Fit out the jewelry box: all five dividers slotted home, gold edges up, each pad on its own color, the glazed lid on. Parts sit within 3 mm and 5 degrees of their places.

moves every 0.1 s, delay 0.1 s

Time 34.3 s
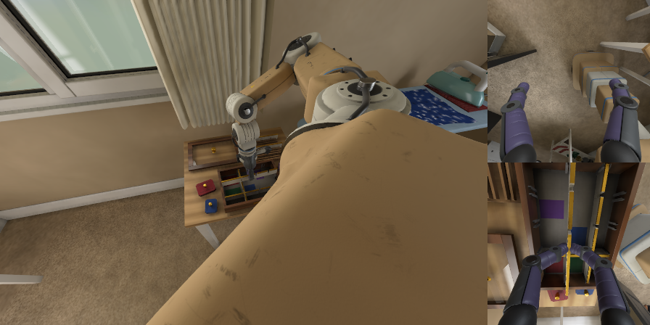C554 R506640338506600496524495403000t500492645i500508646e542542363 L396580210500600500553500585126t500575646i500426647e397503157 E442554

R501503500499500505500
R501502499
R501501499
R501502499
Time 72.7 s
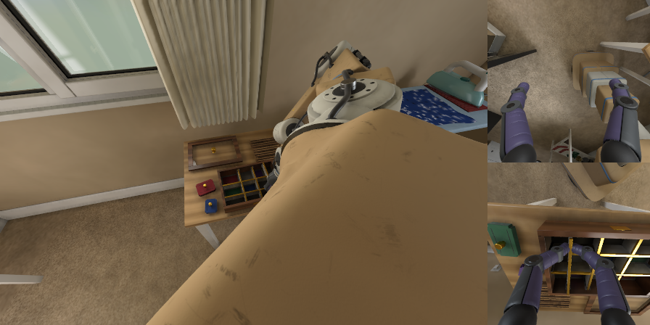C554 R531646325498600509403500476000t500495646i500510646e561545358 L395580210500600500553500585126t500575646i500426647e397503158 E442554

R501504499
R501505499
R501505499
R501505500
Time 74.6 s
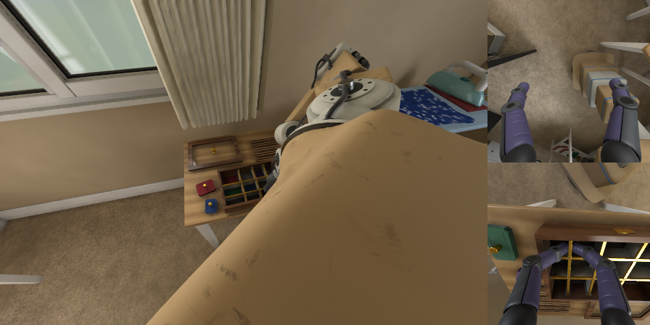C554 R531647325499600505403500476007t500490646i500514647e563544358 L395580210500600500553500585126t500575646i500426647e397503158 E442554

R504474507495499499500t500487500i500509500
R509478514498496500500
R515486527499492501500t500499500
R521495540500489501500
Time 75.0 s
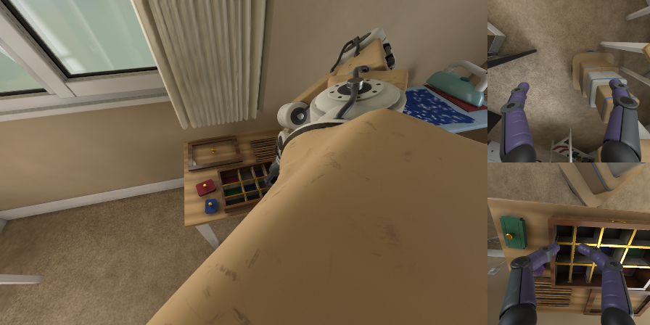C554 R535638332498600499405498470029t500477646i500523646e577536351 L395580210500600500553500585126t500575646i500426647e397503158 E442554

R526504549500488502500i500499500
R527510553499487502500
R525516548499489502500
R521519540500492501500
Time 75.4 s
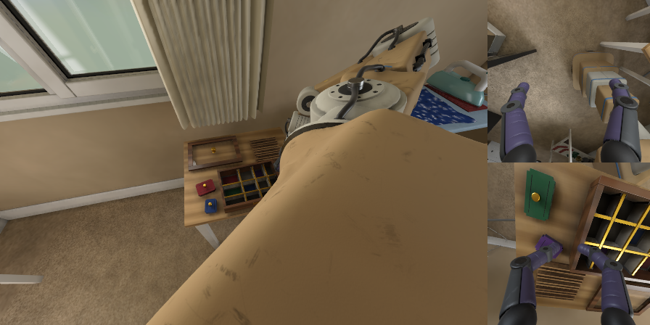C554 R545643353496600497411495454028t500477645i500522646e584532345 L395580210500600500553500585126t500575646i500426647e397503158 E442554

R514516526501495501500
R508510514
R504503504
hold
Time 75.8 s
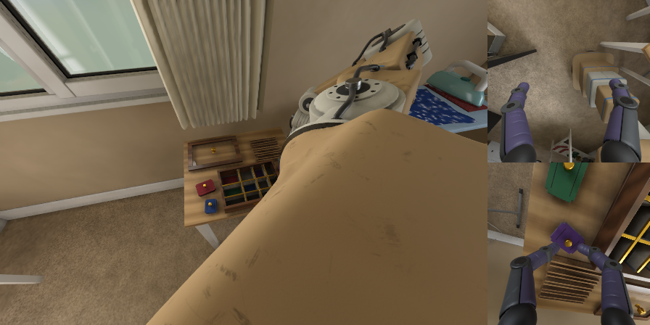C554 R550648361495600497414494450028t500477645i500522646e582533347 L395580210500600500553500585126t500575646i500426647e397503157 E442554

hold
R500499499
Rt500504500i500495500
R500502498
R500505498500499500500
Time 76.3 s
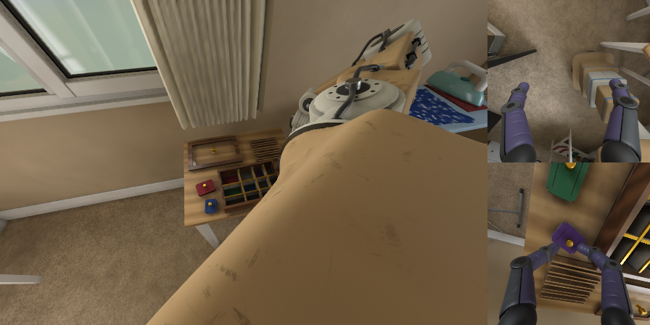C554 R550648361495600497413494450024t500479645i500520646e581533348 L395580210500600500553500585126t500575646i500426647e397503158 E442554

R500506498t500504500i500495500
R500505498i500495500
R500503499t500504500
R501502499t500504500i500495500
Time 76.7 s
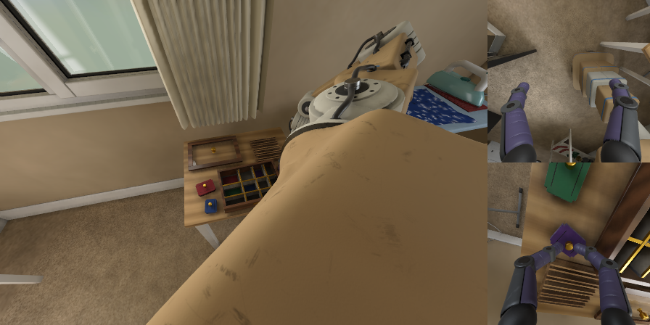C554 R549651361495600497414494450014t500484645i500514647e580534349 L395580210500600500553500585126t500575646i500426647e397503157 E442554

R500502499i500495500
R500500499t500502499i500495498
R500495499t500510496i500483492
R500488498t500518491i500473484
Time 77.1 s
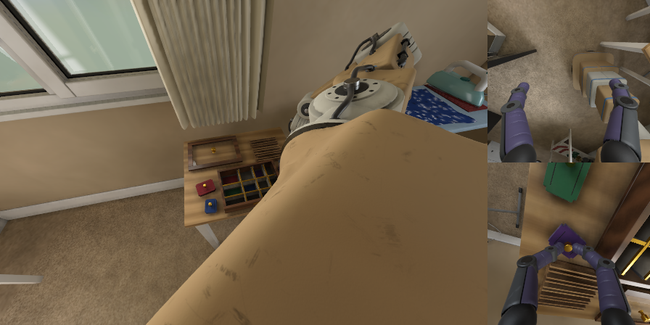C554 R549652361495600497414494450010t500485646i500512647e579534349 L395580210500600500553500585126t500575646i500426647e397503158 E442554

R499477498t500521489i500470482
R496468497500501500500t500521489
R486465494500504500500i500471483
R475467490499510500500
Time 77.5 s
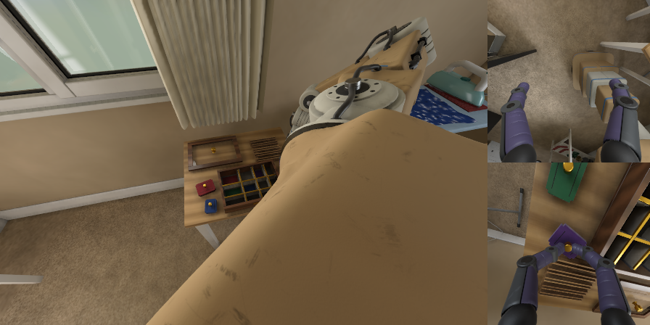C554 R548642360495600497413494451007t500487645i500510645e585530345 L395580210500600500553500585126t500575646i500426647e397503157 E442554

R464476486498519500500t500520490
R456486483497528501500
R454493482497534502500
R456497483497538502500
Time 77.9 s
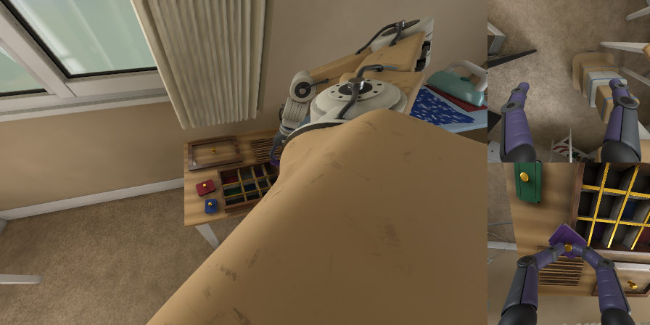C554 R532633354493600497402493481007t500487645i500510645e579533350 L395580210500600500553500585126t500575646i500426647e397503158 E442554

R467500487497540503500
R479502490497539503500
R490506494498535503500
R497509497499529503500
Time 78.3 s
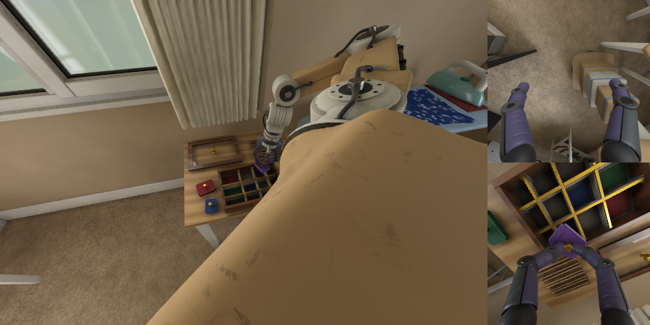C554 R519634349488599498408490537007t500487645i500510645e573535354 L396580210500600500553500585126t500575646i500426647e397503157 E442554

R500508499499518502500
R501506499500510501500
hold
hold
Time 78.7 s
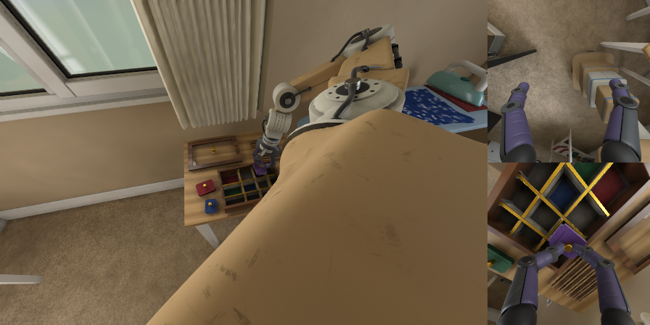C554 R519638349486599501420488559007t500487645i500510645e572536354 L395580210500600500553500585126t500575646i500426647e397503157 E442554

hold
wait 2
R501498499
R502498499500502501500
R502499499
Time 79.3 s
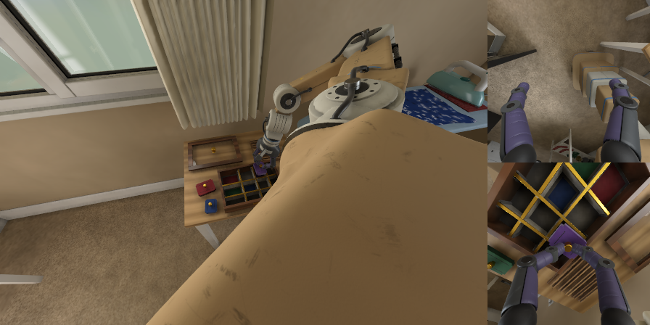C554 R519638349485599501421488560007t500487645i500510645e573535353 L395580210500600500553500585126t500575646i500426647e397503157 E442554

R502502499500501500500
R501504499
R500504500
R500504500
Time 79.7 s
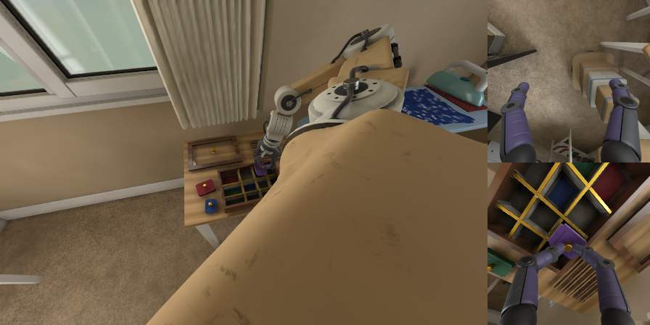C554 R519640350485599501421488560007t500487645i500510645e572536354 L395580210500600500553500585126t500575646i500426647e397503157 E442554

R501504500
R502503501
R502502501
R501502499501500498500
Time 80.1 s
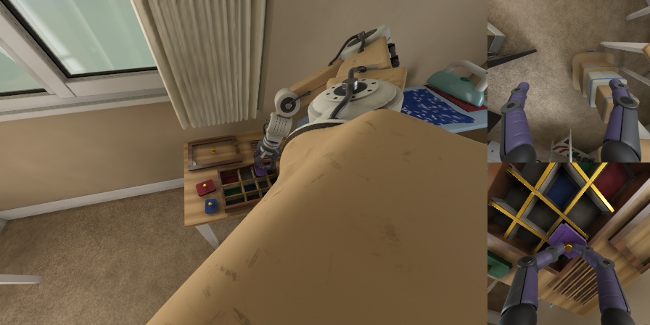C554 R519642350486599501421488560007t500487645i500510645e572537354 L395580210500600500553500585126t500575646i500426647e397503158 E442554

R500502498501500495500
R498503498501500494500
R498504498502500494500
R498504498502500494500
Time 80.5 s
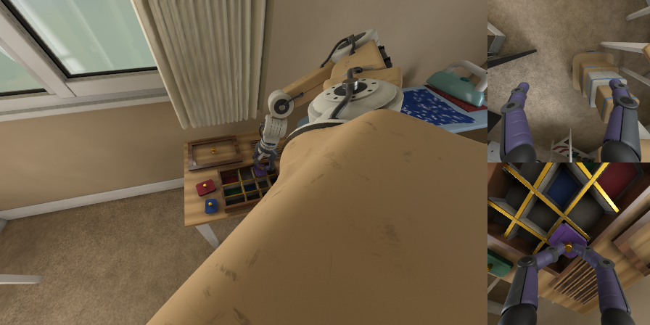C554 R519644350493600503420493560007t500487645i500510645e566539357 L395580210500600500553500585126t500575646i500426647e397503158 E442554

R499504498
R501504499
R501504499
R501504499
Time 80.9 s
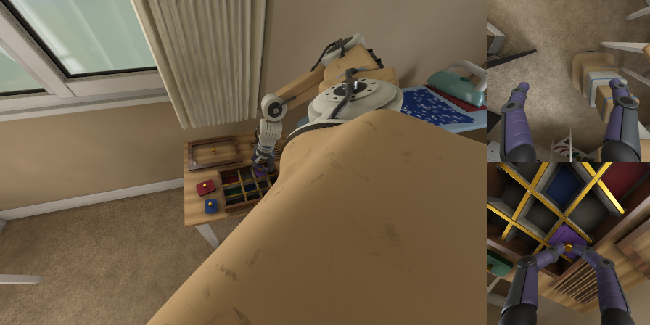C554 R519646350496600503420495560007t500487645i500510645e563541358 L396580210500600500553500585126t500575646i500426647e397503157 E442554

R501505499
R501504499
R501504499
R501504499e494500502
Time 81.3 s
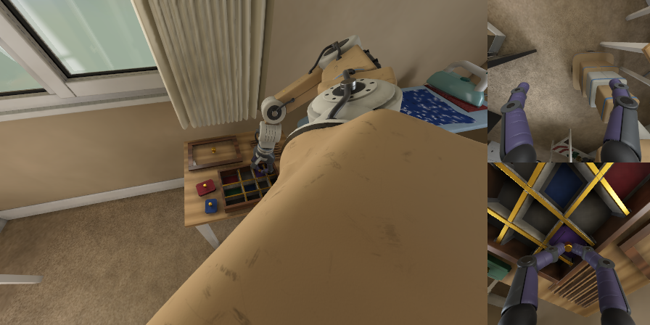C554 R519648350496600503420495560007t500487645i500510645e562542358 L396580210500600500553500585126t500575646i500426647e397503157 E442554

R501505499
R501504500
hold
R501500500
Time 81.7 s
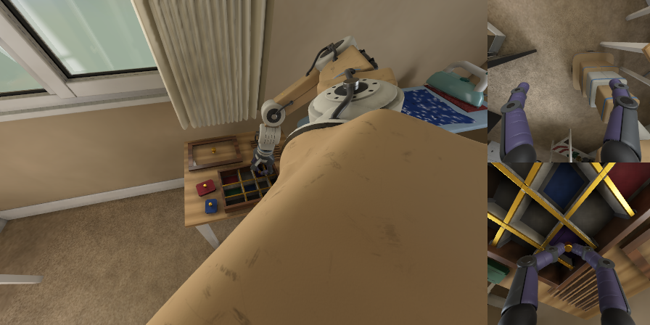C554 R519650350496600504420494560006t500487645i500510646e561543359 L395580210500600500553500585126t500575646i500426647e397503158 E442554

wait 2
R501499499t500515494i500479490
R501498499t500504499i500493498
R501497499t500499500i500501500
R501495499t500497500i500503500
R500488499t500495499i500506499
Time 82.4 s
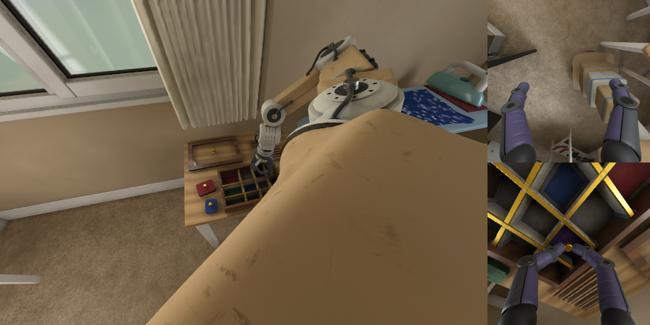C554 R519650350496600504420495560010t500486645i500513647e561542359 L396580210500600500553500585126t500575646i500426647e397503157 E442554

R501479499t500491500i500510499
R504473498500501500500t500494501i500509500
R510473496500502500500i500505501
R523481492500504500500
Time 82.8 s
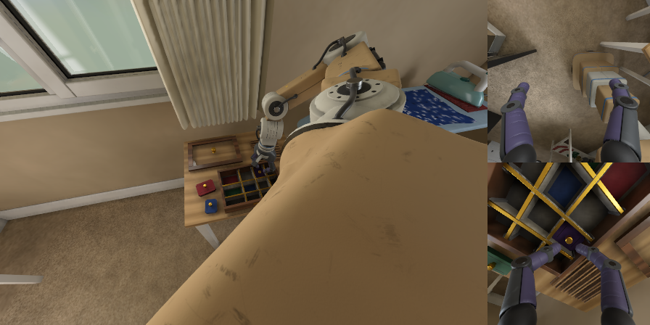C554 R520641349496600504421494561027t500478646i500521646e567538356 L396580210500600500553500585126t500575646i500426647e397503157 E442554

R536489489500506500500
R547496486500507500500e541486474
R554500483500508500500e544484467
R556507482500509500500e539484465
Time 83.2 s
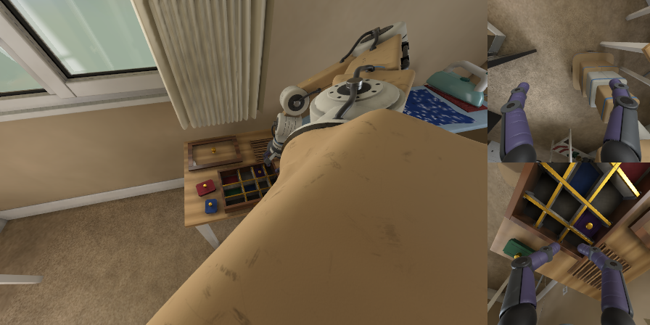C554 R537637344496600504427494568028t500478646i500522647e584531345 L396580210500600500553500585126t500575646i500426647e397503157 E442554

R555513483500508500500e530486468
R549518485500506500500e521492475
R540519488500504500500e513497484
R526514493500502500500e506502492
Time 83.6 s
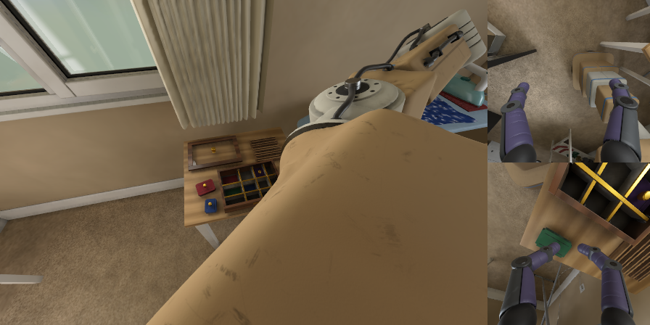C554 R558644338497600504434495575028t500478646i500522647e594527335 L395580210500600500553500585126t500575646i500426647e396503158 E442554

R514508495500501500500
R506503497
hold
hold
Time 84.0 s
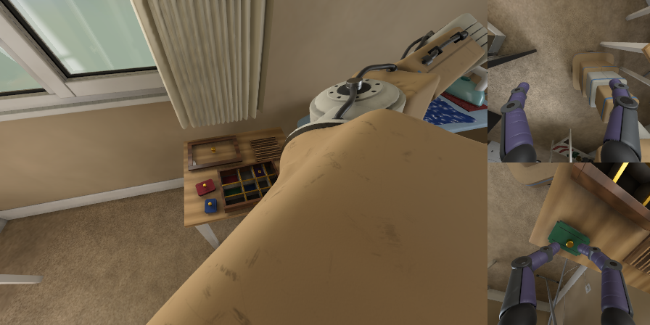C554 R564647337497600504435495576028t500478646i500522647e595528334 L395579210500600500553500585126t500575646i500426647e397503158 E442554

hold
hold
hold
R499499499
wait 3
R500502501t500505500i500495500
